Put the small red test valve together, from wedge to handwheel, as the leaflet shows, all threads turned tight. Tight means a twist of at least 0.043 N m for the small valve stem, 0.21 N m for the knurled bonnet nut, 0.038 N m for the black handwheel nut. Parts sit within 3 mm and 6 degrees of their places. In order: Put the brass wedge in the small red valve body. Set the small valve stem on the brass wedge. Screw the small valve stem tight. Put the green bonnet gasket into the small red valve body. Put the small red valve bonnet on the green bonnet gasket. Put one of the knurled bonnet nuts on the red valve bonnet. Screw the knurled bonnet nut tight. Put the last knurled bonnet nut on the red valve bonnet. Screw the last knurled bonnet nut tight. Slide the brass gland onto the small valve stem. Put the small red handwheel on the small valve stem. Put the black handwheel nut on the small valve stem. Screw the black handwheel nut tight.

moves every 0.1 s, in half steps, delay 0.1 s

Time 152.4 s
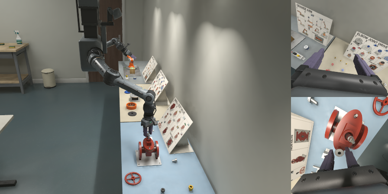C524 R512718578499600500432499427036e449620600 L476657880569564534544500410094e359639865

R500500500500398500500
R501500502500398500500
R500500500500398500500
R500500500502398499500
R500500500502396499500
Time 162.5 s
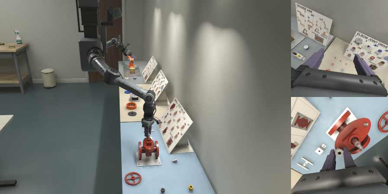C524 R512718578500600500444500417027e449619600 L476657880569564534544500410094e359639865

R501500502500604500500
R501500502500604500500
R501500502500602500500
R501500502500602500500
R501500502500602500500
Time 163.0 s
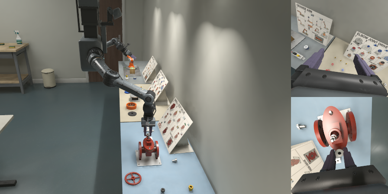C524 R512718578500600500400500502027e448622600 L476658880569564533544500410094e359639865

R501500502500602500500
R501500502500602500500
R501500502502602499500
R501500502502600499500
R501500502500602500500
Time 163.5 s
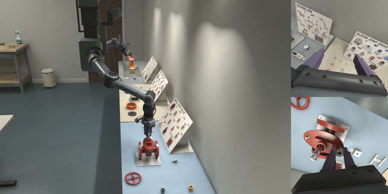C524 R512718578500600500447500585027e448624600 L476658880569564533544500410094e359639865

R501500502500602500500e500502500
R501500502500602500500
R503500501500602500500
R503500501500602500500
R503500501500602500500
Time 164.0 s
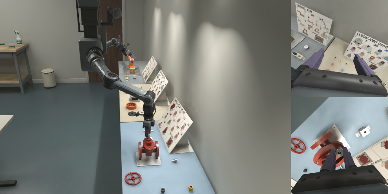C524 R512718578500600500541500591027e447626601 L476658880569564534544500410094e359639865

R503500501499602498500
R503500501499602498500
R501500502502596499510
R503500501502558499509
R503500501500520500500
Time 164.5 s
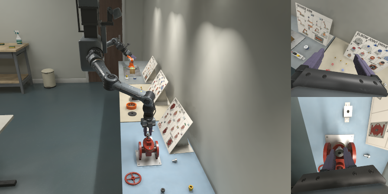C524 R512719578500600500597500523027e447628601 L476658880569564533544500410094e359639865

hold
R500500500
hold
R497500499500492500500
R500500500500454500500
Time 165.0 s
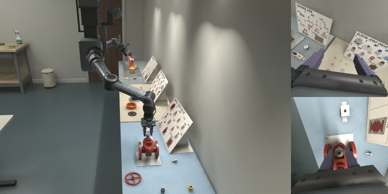C524 R512719579500600500598500520037e447629601 L476658880569564534544500410094e359639865

R500500500500414500500
R500500500500398500500
R500500500500394500500e500484496
R499500498500394500500
R499500498500396500500
